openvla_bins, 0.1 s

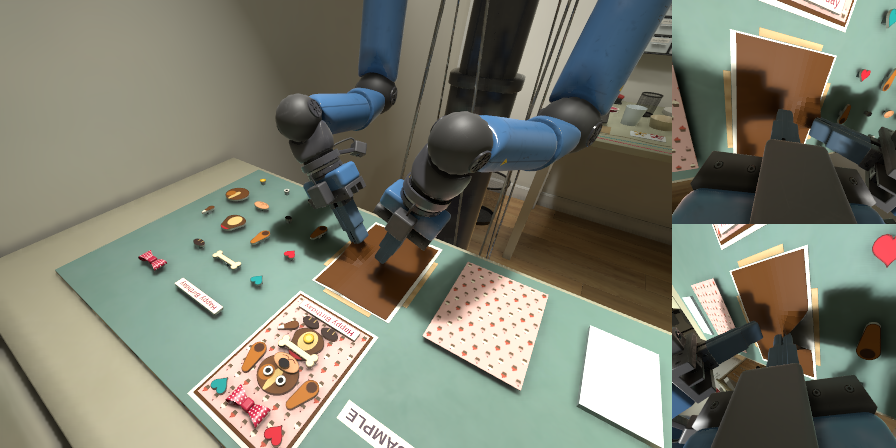R 39 19 598, 45 87 21, -66 17 73, 1. L 83 49 562, -31 66 68, -75 -61 25, 0. Base. Camera 423, 1 -81 -59

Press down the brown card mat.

128 128 128 128 128 128 0 128 129 129 128 128 128 0 128 128 128
